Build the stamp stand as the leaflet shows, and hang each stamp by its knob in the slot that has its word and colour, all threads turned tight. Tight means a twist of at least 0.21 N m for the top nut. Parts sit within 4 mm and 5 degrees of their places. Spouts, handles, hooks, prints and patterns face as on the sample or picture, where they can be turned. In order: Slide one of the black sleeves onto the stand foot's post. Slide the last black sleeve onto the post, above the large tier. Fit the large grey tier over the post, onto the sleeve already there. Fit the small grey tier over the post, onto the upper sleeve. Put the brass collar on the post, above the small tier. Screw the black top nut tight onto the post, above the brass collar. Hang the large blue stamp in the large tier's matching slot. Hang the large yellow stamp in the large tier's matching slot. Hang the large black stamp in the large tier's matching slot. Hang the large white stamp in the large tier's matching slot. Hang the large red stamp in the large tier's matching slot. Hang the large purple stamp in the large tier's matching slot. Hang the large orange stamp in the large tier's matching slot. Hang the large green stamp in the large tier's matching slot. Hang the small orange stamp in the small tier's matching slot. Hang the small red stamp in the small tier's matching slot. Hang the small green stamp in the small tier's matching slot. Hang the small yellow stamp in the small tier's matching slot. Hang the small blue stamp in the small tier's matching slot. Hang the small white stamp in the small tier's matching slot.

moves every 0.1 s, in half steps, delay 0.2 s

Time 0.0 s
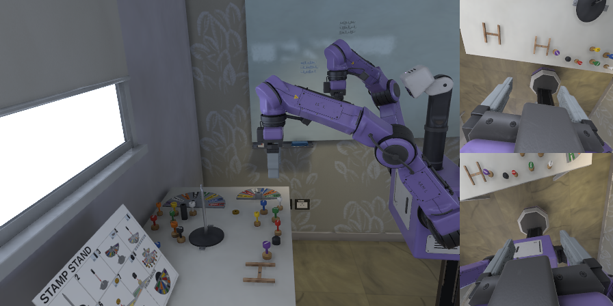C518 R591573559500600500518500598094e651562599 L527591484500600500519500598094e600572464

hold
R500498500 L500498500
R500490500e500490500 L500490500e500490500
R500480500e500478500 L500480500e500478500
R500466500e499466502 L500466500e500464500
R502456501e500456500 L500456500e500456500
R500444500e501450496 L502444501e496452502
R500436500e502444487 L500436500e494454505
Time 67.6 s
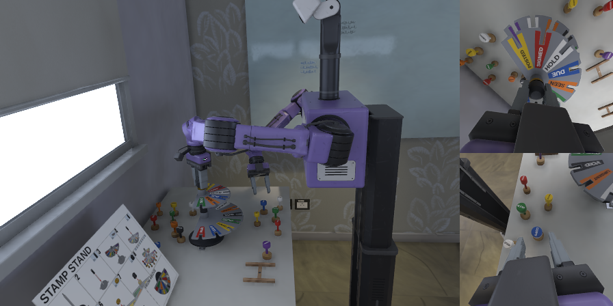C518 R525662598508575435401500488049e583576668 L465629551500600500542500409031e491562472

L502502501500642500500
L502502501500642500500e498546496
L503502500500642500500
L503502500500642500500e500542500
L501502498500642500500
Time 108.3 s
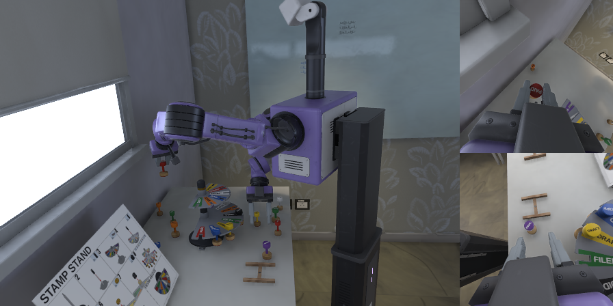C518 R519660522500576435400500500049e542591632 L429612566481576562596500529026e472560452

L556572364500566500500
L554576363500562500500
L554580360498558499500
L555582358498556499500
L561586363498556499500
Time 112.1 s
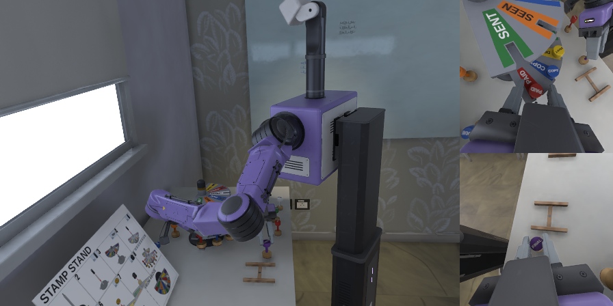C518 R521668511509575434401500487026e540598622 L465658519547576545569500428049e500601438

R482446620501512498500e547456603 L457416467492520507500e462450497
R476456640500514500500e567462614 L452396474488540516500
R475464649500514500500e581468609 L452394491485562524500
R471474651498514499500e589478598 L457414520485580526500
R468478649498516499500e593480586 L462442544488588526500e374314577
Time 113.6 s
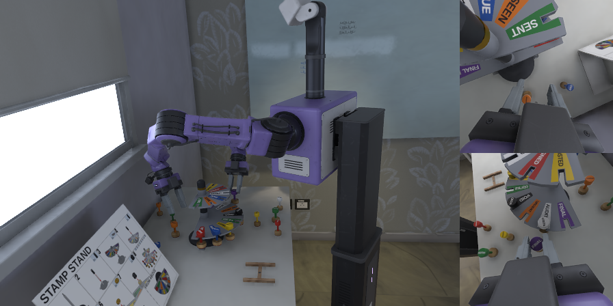C518 R492654588480575437405501532026e572586661 L441651547527592473429500430049e456558495

R449498504 L475522533509526504500
L488508516
hold
hold
L500500500502500501500
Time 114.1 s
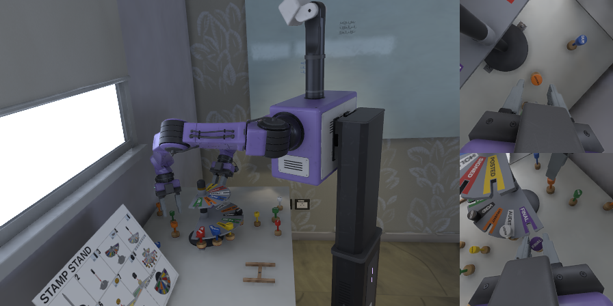C518 R475656593469576442412500548026e564587657 L433661559512595472407500463049e455567507

hold
hold
hold
L501500498
hold
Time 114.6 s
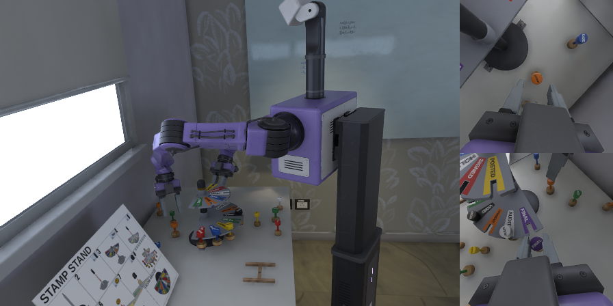C518 R475656593469576443412500548026e564587657 L433661560511596473407500463049e455567507

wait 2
R499500479 L502522491
R494500458 L504542485
R492506441 L506560479499498502500
R489512442 L506558479
R491514458 L504542485
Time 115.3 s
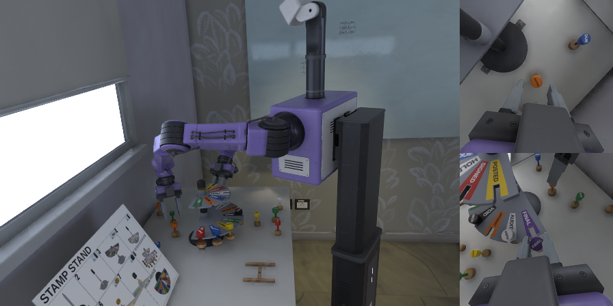C518 R474656589469576442412500548026e563586656 L434665558511596473407500463049e455568507

R494512478 L503520492500500500460
L501504498500500500460
R501504498 L502500501500500500463
hold
R500502500500500500523
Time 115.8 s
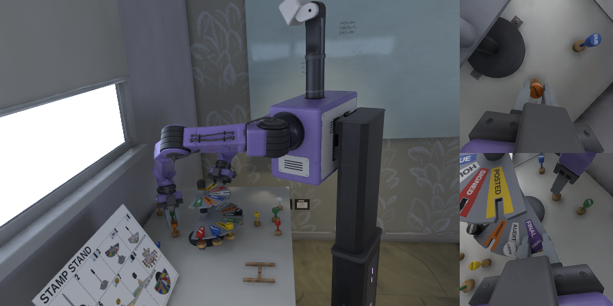C518 R473658582469576442412500548026e558587652 L434672556511596472408499462026e455572507

hold
R500500500
hold
L500496500
L500482500
R502498501 L502464504500502500500
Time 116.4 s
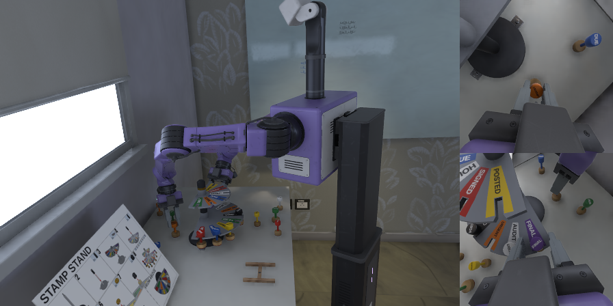C518 R473658582469576442412500548049e558587652 L434672556511596472408499462026e455572507

R507486510 L513442522500508500500
R513474525 L528426549500514500500e504464515
R526466555497498500500 L548422582500524500500e508464539
R540472586e569498545 L566426605500534500500e513472562
R560492613495494504500e593514550 L580436616498542499500
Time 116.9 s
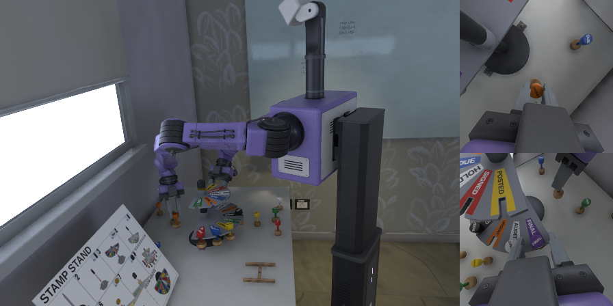C518 R474656584469576443412500548049e559586654 L437662560509596472406500467026e455567507

R579514620492492504500e612526547 L587440616498548499500
R605526607488492506500e629528542 L595440607500552500500
R624526584486494505500e639522535 L604440594500558500500
R645522550488494506500e645510527 L621446569500560500500
R657516518492492504500e644500516 L635460544500560500500
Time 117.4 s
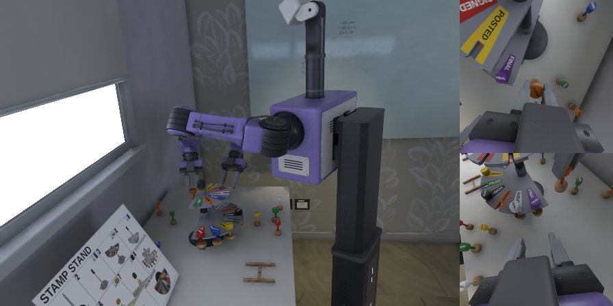C518 R490656607469571437410500544049e579588664 L455648585499595470400499500026e460561523

R659514482497490500500 L645486514501552498500
R655514454502490497500 L647512488501544498500
R641516424509490494500 L641538464500532497500
R623514400512490494500 L630552445498526499500e510512523
R590510378512494494500e518502496 L607562425498520499500e500522510
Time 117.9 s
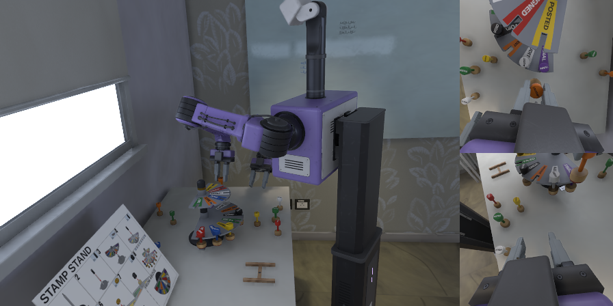C518 R523660608471569433408500539049e609587667 L485643591487596473408499540026e466555533

R558506371511500496500e484520498 L581564413500516500500
R526502389506504495500 L546552419501510498500
R506500419504506498500 L520536437501506498500
R497498458 L504516465
L499508484
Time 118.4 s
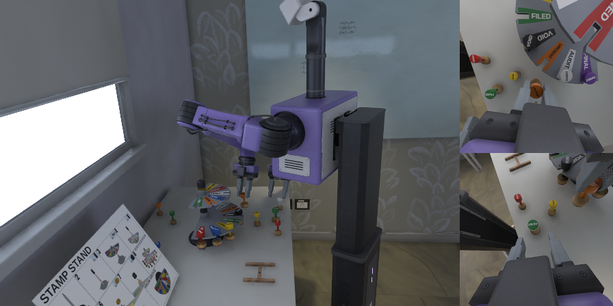C518 R539661583475575439407500538049e613588666 L504655575484596475415499552026e466558535

hold
hold
R500500500
hold
hold
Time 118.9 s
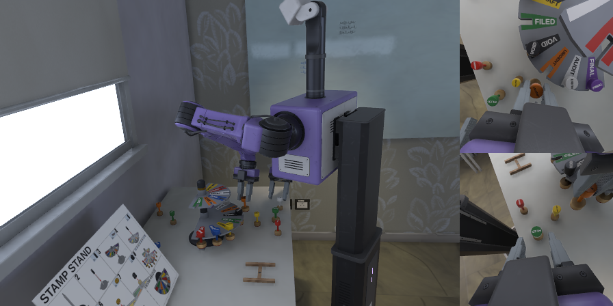C518 R539661580474575439408500539049e610590666 L504657572484596475415500552026e465559533

L500498500
hold
hold
hold
R498508493 L481502488
R494518485 L463504477
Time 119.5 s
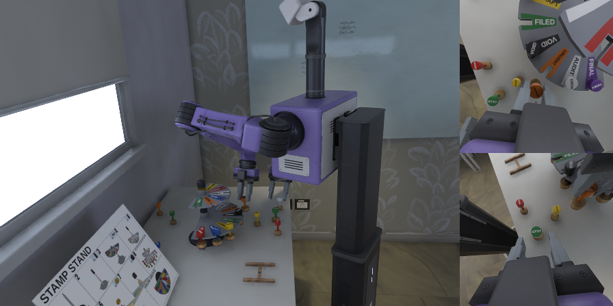C518 R539661580474575439408500539049e610590666 L504657572484596475415500552026e465559533

R489534472 L446508469
R483542462 L446512469
R486540462 L460514477
R489532472 L478512489499500502500
R495518486500500500500 L494508498
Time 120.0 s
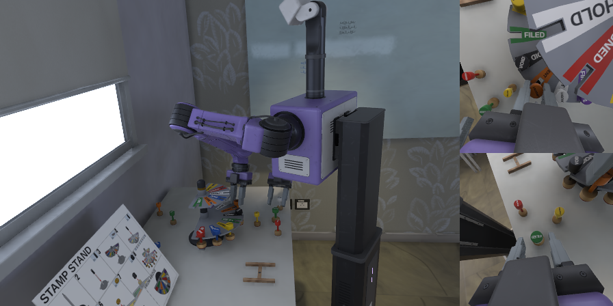C518 R536667575474575439408500539049e605594666 L496658567485596475415500552026e461559526

R499508494500500500460 L502504501500500500523
R500500500500500500460 L502502501500500500500
R500500500500500500469
hold
R500498500 L500496500e498504496
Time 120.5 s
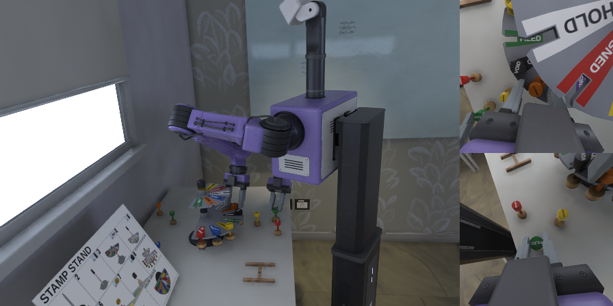C518 R536670572474575439408500539026e600598664 L494660566484596475415500552049e461560525

R502484501 L504482505
R500468497 L507462510
R489450482500496500500 L509424522496498502500
R473442459e452498497 L510390530492494504500e523430513
R449446429e413520482 L506364542484484508500
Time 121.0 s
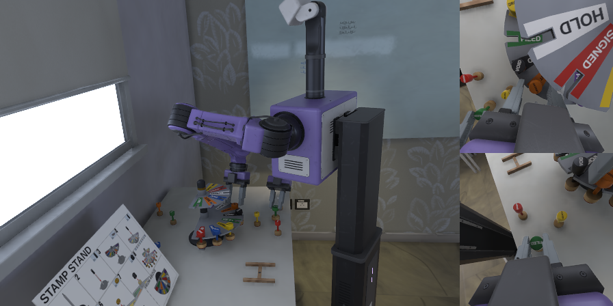C518 R535666571475575439408500539026e600596665 L495654567484595474415500552049e461556525

R427456404500506500500e385540463 L498354546473472512494
R408472390500518500500e372558441 L485354549458452516500
R400480387500532500500e380568424 L474358551444434518500
R407486391500548500500e401582405 L469380551438414513500
R417486397499562502500e425590390 L467404553441400505500e590496596
